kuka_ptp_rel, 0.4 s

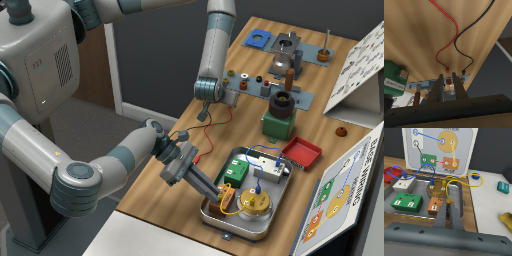R joints 90 20 -111 117 -153 82 -72, 675 -29 71, 79 5 -62, 6 -100 0, 11. L joints 107 33 -134 114 81 -97 -8, 524 384 53, -4 70 -71, -100 -5 0, 27. Torso joints 704. Base. Camera 1068 -912 1245, -34 64 -69, 89 46 0

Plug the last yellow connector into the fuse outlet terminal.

R: PTP_REL {A1 -0.29, A2 -0.01, A3 -0.16, A4 -0.09, A5 -0.37, A6 -0.05, A7 0.13}
R: GRIP(0.0)
L: PTP_REL {A1 -4.56, A2 2.82, A3 0.68, A4 -1.58, A5 -5.09, A6 -0.55, A7 -1.16}
SET_torso({t1 3.1})
